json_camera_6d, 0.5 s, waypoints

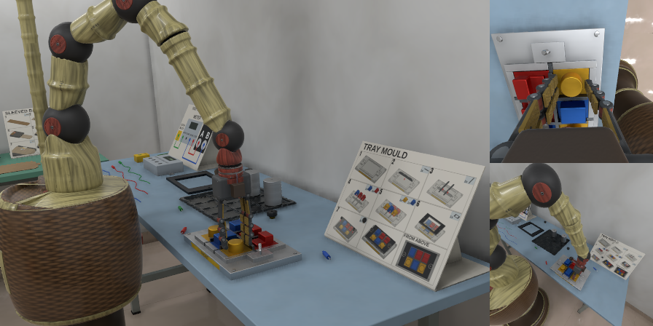R -25 202 1392, 6 97 24, -89 16 -43, 51. Base. Camera 1376, -7 -97 -23
{"arm": {"position": [-0.025, 0.202, 1.392], "rotation": [0.451, 0.189, -0.872, -0.890, 0.164, -0.425], "gripper": 0.051}, "base": [0.000, 0.000, 0.000]}

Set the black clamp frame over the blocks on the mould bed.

{"arm": {"position": [-0.036, 0.138, 1.408], "rotation": [0.459, 0.189, -0.868, -0.886, 0.166, -0.432], "gripper": 0.074}, "base": [0.000, 0.000, 0.000]}
